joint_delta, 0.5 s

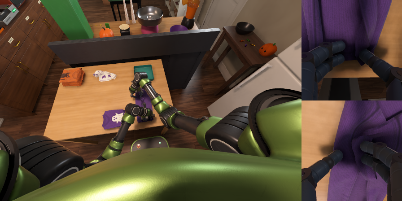R joints -24 22 76 35 -93 102, 538 41 30, 0 -9 -100, 27 -96 9, 27, tips 0 -23 146, 12 21 147, -12 22 147. L joints -32 -14 116 38 -78 121, 327 -23 26, 0 -9 -100, -2 -100 9, 22, tips 0 20 146, 12 -18 147, -12 -18 147. Torso joints 638. Base. Camera 94 -9 822, 43 -6 -90, -15 -99 0

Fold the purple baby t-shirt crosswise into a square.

R480509523502497545501t500500500i500500500m500500500 L541489559503438509501t500500500i500500500m500500500 B500500500
